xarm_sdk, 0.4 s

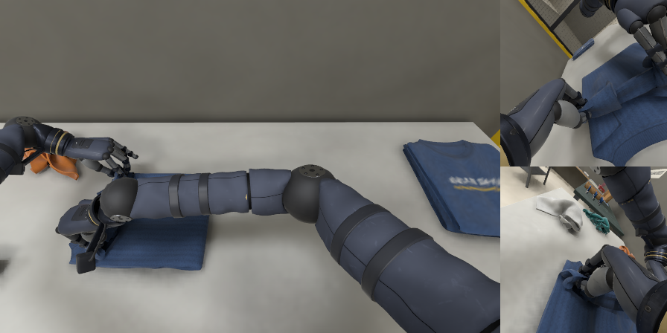R 354 355 861, 2 20 -98, 9 97 21, 4, tips 15 32 124, 22 51 126, 4 51 127, -13 49 123, -28 87 110. L 548 354 866, 1 -37 -93, -4 93 -37, 2, tips 15 -35 125, 22 -53 126, 1 -52 126, -12 -48 122, -27 -88 110. Base. Head 0 48. Camera 129 0 1365, 67 0 -74, 0 -100 0
right.set_servo_cartesian([354.4, 354.7, 861.0, 168.1, 0.3, 174.5])
right.set_gripper_position(36)
right.move_thumb(14.8, 31.7, 124.3)
right.move_index(21.8, 50.6, 125.8)
right.move_middle(4.2, 51.0, 126.9)
right.move_ring(-13.1, 48.5, 122.7)
right.move_little(-27.8, 87.2, 109.8)
left.set_servo_cartesian([547.6, 354.2, 866.3, -158.4, -0.3, -177.6])
left.set_gripper_position(19)
left.move_thumb(14.8, -34.9, 124.8)
left.move_index(21.6, -52.6, 126.3)
left.move_middle(1.2, -51.5, 125.7)
left.move_ring(-12.3, -47.6, 122.1)
left.move_little(-27.4, -88.2, 109.5)
base.move(0.0, 0.0, 0.0)
head.move(0.0, 48.1)

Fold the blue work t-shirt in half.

right.set_servo_cartesian([353.2, 355.0, 854.3, 167.7, -0.3, 174.0])
right.set_gripper_position(0)
right.move_thumb(16.3, 37.2, 120.8)
right.move_index(21.3, 59.2, 125.3)
right.move_middle(3.9, 64.2, 126.4)
right.move_ring(-14.6, 67.3, 124.2)
right.move_little(-26.9, 80.3, 109.8)
left.set_servo_cartesian([548.8, 356.9, 856.5, -161.5, 0.2, -177.6])
left.set_gripper_position(0)
left.move_thumb(15.9, -38.9, 120.8)
left.move_index(20.6, -58.6, 124.8)
left.move_middle(2.8, -62.1, 124.8)
left.move_ring(-13.9, -62.8, 122.6)
left.move_little(-27.4, -81.7, 110.5)
base.move(0.2, 0.0, 0.0)
